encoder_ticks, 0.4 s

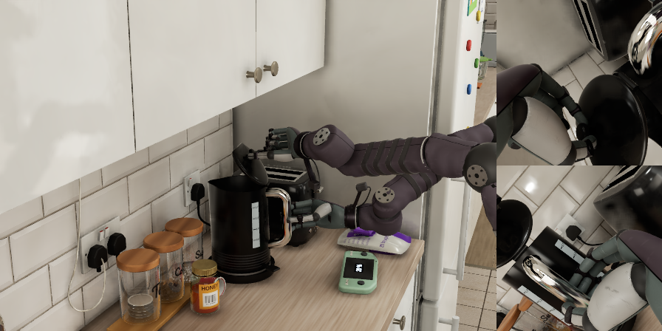R joints 25 31 47 114 16 -44 34, 724 -73 1066, 68 73 -9, 74 -68 1, 18, tips 15 26 139, 20 59 140, 4 60 140, -13 58 136, -27 57 121. L joints -44 36 -22 81 -49 -6 -46, 812 -55 1227, 97 12 -19, -10 99 10, 3, tips 16 -27 139, 15 -56 140, 7 -35 76, -9 -33 67, -22 -33 60. Torso joints 441. Camera 162 1450 1696, 39 -88 -29, -92 -40 0
2337,2397,2588,3348,2233,1543,2433,18,15,26,139,20,59,140,4,60,140,-13,58,136,-27,57,121,1546,2453,1796,2974,1495,1985,1521,3,16,-27,139,15,-56,140,7,-35,76,-9,-33,67,-22,-33,60,441

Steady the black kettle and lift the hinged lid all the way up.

2337,2396,2588,3349,2234,1545,2433,3,16,51,131,20,45,135,4,53,137,-12,54,134,-27,58,121,1307,2496,1518,3038,1686,1940,1455,0,15,-37,137,16,-47,137,7,-35,69,-9,-34,61,-22,-34,55,441
